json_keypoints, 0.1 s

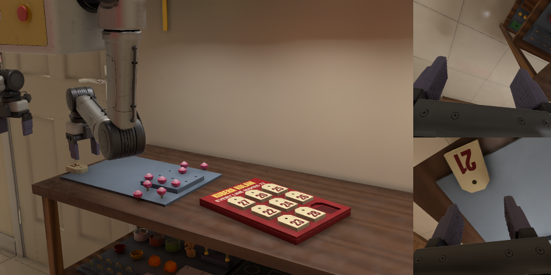R 205 95 77, 0 0 -100, 96 -28 1, 60. L 180 400 118, 0 0 -100, 22 -98 0, 94. Camera -797 -981 499, 82 51 -26, 53 -85 -1
{"right": {"points": [204.4, 95.5, 197.0, 166.4, 106.3, 76.7, 243.6, 83.8, 77.2]}, "left": {"points": [179.7, 400.0, 238.2, 192.4, 344.2, 118.3, 167.8, 455.5, 118.1]}}

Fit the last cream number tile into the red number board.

{"right": {"points": [207.7, 128.9, 188.4, 167.9, 135.7, 68.4, 247.3, 123.0, 68.4]}, "left": {"points": [179.5, 400.2, 238.2, 192.2, 344.3, 118.3, 167.6, 455.6, 118.0]}}
